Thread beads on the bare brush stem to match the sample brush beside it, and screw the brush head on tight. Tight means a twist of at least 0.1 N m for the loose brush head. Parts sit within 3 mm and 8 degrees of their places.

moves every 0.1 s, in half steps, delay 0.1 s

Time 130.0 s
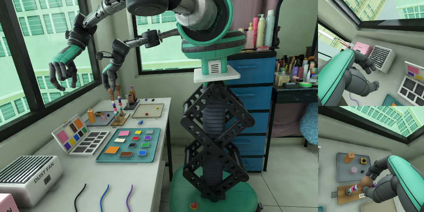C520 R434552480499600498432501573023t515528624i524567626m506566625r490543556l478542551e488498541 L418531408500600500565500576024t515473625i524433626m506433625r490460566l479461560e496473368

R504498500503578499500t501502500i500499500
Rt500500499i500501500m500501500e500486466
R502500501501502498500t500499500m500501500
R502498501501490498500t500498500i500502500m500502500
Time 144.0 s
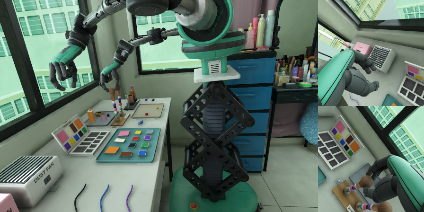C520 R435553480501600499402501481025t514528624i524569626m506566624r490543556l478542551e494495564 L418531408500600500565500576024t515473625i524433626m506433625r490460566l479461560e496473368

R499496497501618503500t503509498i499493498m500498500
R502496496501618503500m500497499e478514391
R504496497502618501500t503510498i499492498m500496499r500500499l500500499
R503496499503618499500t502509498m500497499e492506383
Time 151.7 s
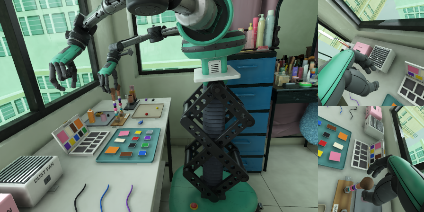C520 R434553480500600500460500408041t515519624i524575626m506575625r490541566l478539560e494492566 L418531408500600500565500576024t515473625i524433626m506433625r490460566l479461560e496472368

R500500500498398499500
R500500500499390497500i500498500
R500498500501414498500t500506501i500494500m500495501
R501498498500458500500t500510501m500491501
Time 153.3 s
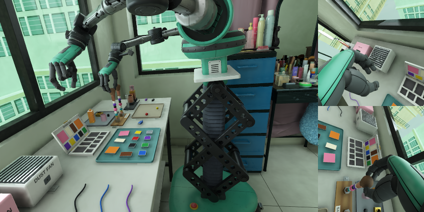C520 R434553480500600499440499420024t514528624i525568625m506565624r490540560l479540554e496494568 L418531408500600500565500576024t515473625i524433626m506433625r490460566l479461560e496473368

Rt503511497i498492498m500497499l500501498
R501498498
R503498499500512500500t503513497i498491498m500496499r499501499e502508501
R503498499500544500500l500501499e506534501
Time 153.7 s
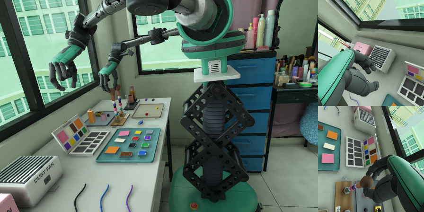C520 R434553480500600499439499421024t515528624i524568625m506566624r490541557l479541552e496495568 L418531408500600500565500576024t515473625i524433626m506433625r490460566l479461560e496472368

R502498501500578500500t503515496i499490497m500495498r500501499e505544491
R502498501499598502500i499489497m500494498r500502499
R501496498501606503500t503517495
R502494496501610503500t503519495i498488497m500493498
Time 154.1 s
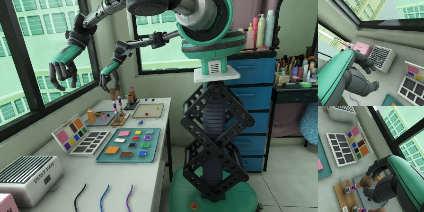C520 R435553480501600499411501455024t515528624i524568625m506565624r490542556l478542551e496501566 L418531408500600500565500576024t515473625i524433626m506433625r490460566l479461560e496473368

R500494496501606503500e475510423
R499494497501572503500t503518495
R501494498501532503500t503516495i498490497m500495498
R502496501t503513496i498491498m500496498
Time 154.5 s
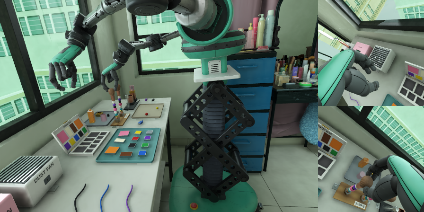C520 R434553480500600499402501520023t515528624i524568625m506565625r490543556l478542551e492504554 L418531408500600500565500576024t515473625i524433626m506433625r490460566l479461560e496472368

Rt503511497i498492498m500497499
Rt502510497i499493498
Ri499492498
Rt502513497i499491498m500496499
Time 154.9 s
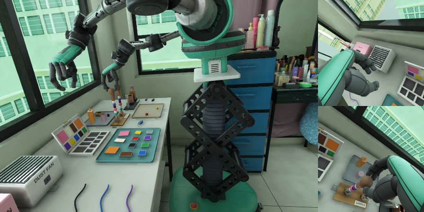C520 R435553480500600499403500523024t516528624i524568625m506565625r490543556l478542551e492504553 L418531408500600500565500576024t515473625i524433626m506433625r490460566l479461560e496472368

R500498500500504500500t503522493i498487496m500492497r500500501l500500501
R502498501500510500500t504530489i497483495m499488495
R502498501500530500500t503527490i497484495m499490495
R501498498500554500500t504529489i497482495m499489495r500500499
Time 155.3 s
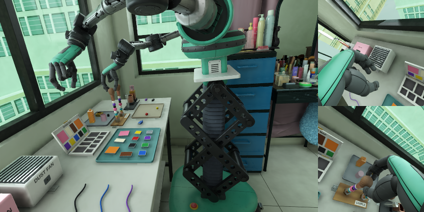C520 R435553480500600500403500526022t516529624i524568625m506564625r490543557l478542551e492504552 L418531408500600500565500576024t515473625i524433626m506433625r490460566l479461560e496472368

R502498496500568500500t503526491i498484495m500490496l500500499e489506435
R502498496500572500500t504528489i498482494m500489495
R503498499500572500500e489486431
R502498501500572500500e488466433
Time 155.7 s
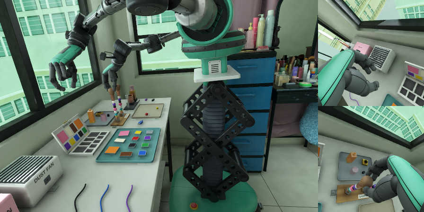C520 R435553480500600499423500564022t515529624i525567625m505564624r490543556l478542551e490506541 L418531408500600500565500576024t515473625i524433626m506433625r490460566l479461560e496473368

R502498501502572501500t504529489e490456434
R502498501502570501500e493460435
R500496500500546500500
R500496500500520500500
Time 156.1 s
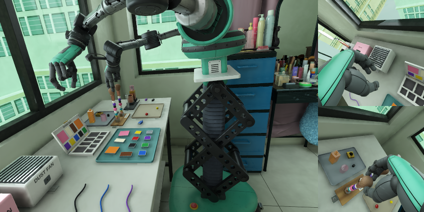C520 R435553480500600500464500593021t514529624i525567625m505564624r490543556l478542551e488499527 L418531408500600500565500576024t515473625i524433626m506433625r490460566l479461560e496473368

hold
hold
R500498500500496500500t505523492i497486496m500491497
R500498500500494500500t502509498i499495499m500497499
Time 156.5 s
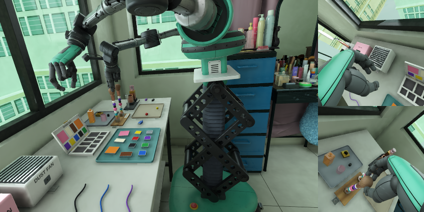C520 R435553480500600500472500596021t514529624i525567625m505564624r490543556l478542551e488498525 L418531408500600500565500576024t515473625i524433626m506433625r490460566l479461560e496473368

R500498500500492500500t500499500i500501500m500501500
R500498500500484500500i500501500
R499498502498450499500t500499500i500501500m500502500e494486549
R499500502499410497500t500498500i500502500m500503500
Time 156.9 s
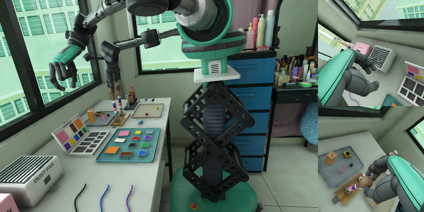C520 R435553480500600500466500594025t514527624i525568626m505565624r490543556l478542551e488498527 L418531408500600500565500576024t515473625i524433626m506433625r490460566l479461560e496473368

R500500504501388498500t500494500i500505500m500506500r500500501l500500501
R501502503500384500500t500491500i499507500m500508501r500498504l501499504e508476608
R499500502500384500500t501493500i499504500m501506501r500499504l501497504
R499502502501384498500r500498506l501499504e522476600
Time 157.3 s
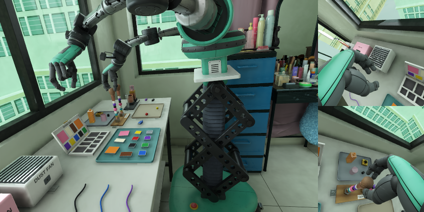C520 R435553480500600500413500550035t514522624i525573626m505571625r490542557l478541552e488493545 L418531408500600500565500576024t515473625i524433626m506433625r490460566l479461560e496472368

R499502502501382498500i499500500m501502500r500499505
R499502502499384497500r500500504l500500502
R501502503499396497500r500500502l500500502e522486552
R501502503499408497500r500500502
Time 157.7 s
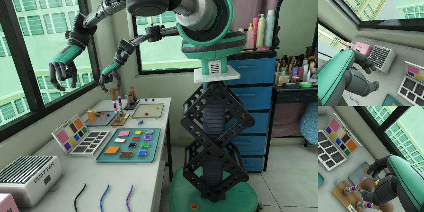C520 R435553480500600501405500470042t515518624i524575626m506575625r490541563l478540556e493490563 L418531408500600500565500576024t515473625i524433626m506433625r490460566l479461560e496473368

R499500502499416497500l500500502
R497500501499418497500r500500502
R496500500497418496500
R496500500497416496500l501500501
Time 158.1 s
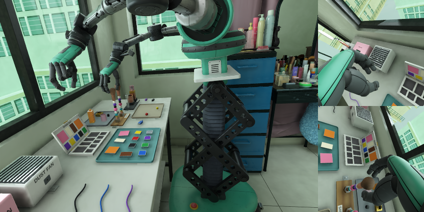C520 R435553480500600501439501420042t515518624i524575626m506575625r490540566l478540558e495489567 L418531408500600500565500576024t515473625i524433626m506433625r490460566l479461560e496473368

R498500499498408499500e491564457
R500498500498400499500
R502500501499390497500
R500498500499392497500t500503500i500496500m500497500
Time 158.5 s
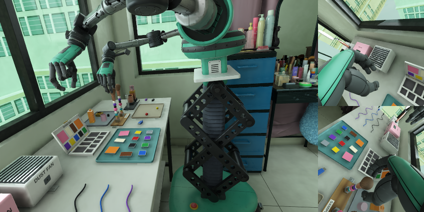C520 R434553481500600500498500400042t515518624i524575626m506575625r490541566l479540559e493500559 L418531408500600500565500576024t515473625i524433626m506433625r490460566l479461560e496473368

R502498496498430499500t500509500i500494500m500492500
R501498498500476500500t500505500i500494500m500495500
R500498504502502501500t500504500i500494500m500495500
R500500504502514501500t500504500i500495500m500496500
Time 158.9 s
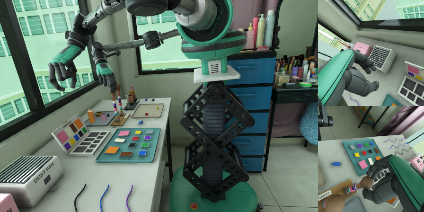C520 R434553480501600499546498411030t515524624i524570626m506569625r490541566l479540559e489500544 L418531408500600500565500576024t515473625i524433626m506433625r490460566l479461560e496473368

R499500502502546501500
R498502499503580504500t501505499i500497499m500499499r500500499e522500591
R500502500501600503500t502513497i499493498m500496498r500500497l500500498
R502500501499604502500t503519494i498490497m500493497
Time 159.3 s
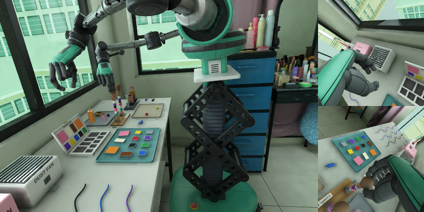C520 R434553480500600500518500402027t514525625i524567626m506566625r490541566l479540559e491501553 L418531408500600500565500576024t515473625i524433626m506433625r490460566l479461560e496473368

R503500499499600502500r500500497l501500497e522466566
R503500499498592504500t503519494i498487496m500492497r500500497
R501498498499568502500t503519495l501500498e508480523
R499498497497534501500m499491497r500500497l500500498
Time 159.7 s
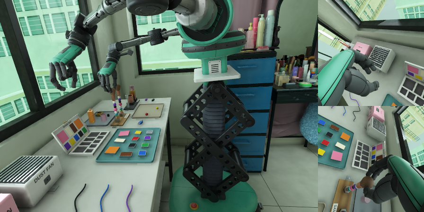C520 R434553481500600500451500413024t514527624i524567626m506566624r490540563l479540556e495495567 L418531408500600500565500576024t515473625i524433626m506433625r490460566l479461560e496473368

Rt504517496i498489497m499493498l500500498
Rt504514497i499491498m500495499r500500497l500500498
Rl500501498
R500500500500502500500t506524492i498487496m500491496r499501498
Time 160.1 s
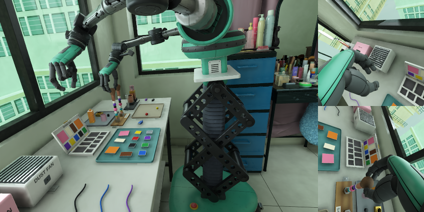C520 R434553480500600499439499421024t513526624i524566625m506565625r491540560l479540554e496495568 L418531408500600500565500576024t515473625i524433626m506433625r490460566l479461560e496472368

R500500500500506500500t505526491i497485495m499489495r499501498l500501498
R502500501500524500500t505523493i497487496m499491497
R500498500500548500500t505526491i497485495m499490496r500501499l500501499
R501498498502566501500t505523493i498486496m500491497r500501499l500501499
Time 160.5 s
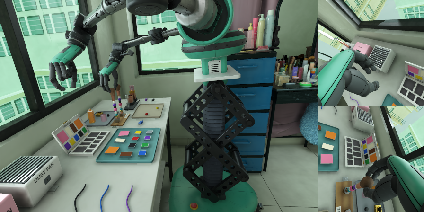C520 R434553480500600499434499425023t514527624i524566626m506565625r490541557l479541552e496494568 L418531408500600500565500576024t515473625i524433626m506433625r490460566l479461560e496472368

R501498498501572503500t506526491i498485495m500490496e490496481
R499496497499574502500t506529489i497483494m500489495r500501499
R499496497499574502500t507530488m500488495
R500496496499574502500i497482494r500501499e482508457
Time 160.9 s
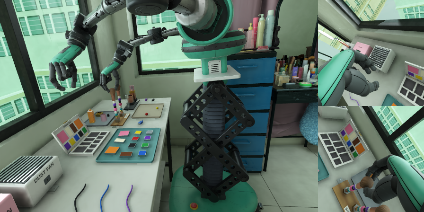C520 R435553480500600500407500463023t514527624i524566626m506564625r490542556l478542551e495494565 L418531408500600500565500576024t515473625i524433626m506433625r490460566l479461560e496472368

R502494496499572502500
R501494498500556500500
R501494498502528501500
hold
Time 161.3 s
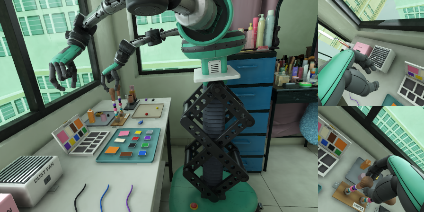C520 R435553480500600499400500510023t514528624i524566626m506565625r490543556l478542551e491496557 L418531408500600500565500576024t515473625i524433626m506433625r490460566l479461560e496473368

R500494500500502500500
hold
R501494498500518500500
R501494498500546500500e489500460
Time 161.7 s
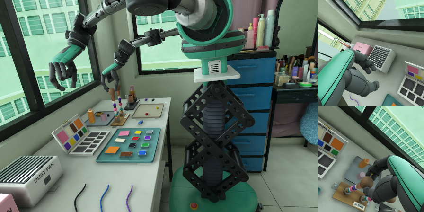C520 R435553480500600499401500513023t514528624i524566626m507565625r490543556l478542551e491496556 L418531408500600500565500576024t515473625i524433626m506433625r490460566l479461560e496473368

R502494496499568502500
R502494496499576502500
R502494496500558500500
R503494499500530500500
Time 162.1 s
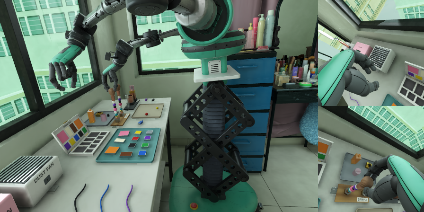C520 R435553480500600499414500550022t514528624i524566626m507565625r490543556l478542551e489498546 L418531408500600500565500576024t515473625i524433626m506433625r490460566l479461560e496472368

R502494501t509529489
hold
hold
R501496498500480500500e500486518
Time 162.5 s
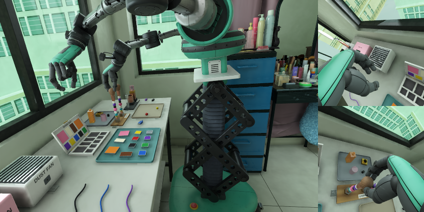C520 R435553480500600499421500561022t514528624i524566626m507565625r490543556l478542551e489499542 L418531408500600500565500576024t515473625i524433626m506433625r490460566l479461560e496472368

R500496500501446498500t509528490i497483494
R502498501501442498500t504514496i498492498m499494498
R502498501500468500500t497500500i500499500m500501500
Rt495499500i500501500m500502500
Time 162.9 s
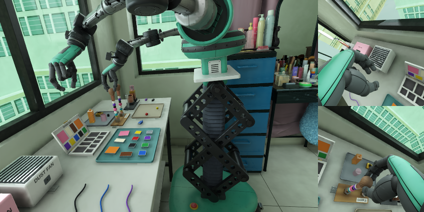C520 R435553480500600500407500538023t518527624i524566626m506563625r490543556l478542551e489497549 L418531408500600500565500576024t515473625i524433626m506433625r490460566l479461560e496472368

R501498498t497499499m501503500
R500500500500500500500t499499499i500502499m500503500
Rt500497500i500503500m500504500
R501500503t500494500i500506500m500506500r500499502l500499501
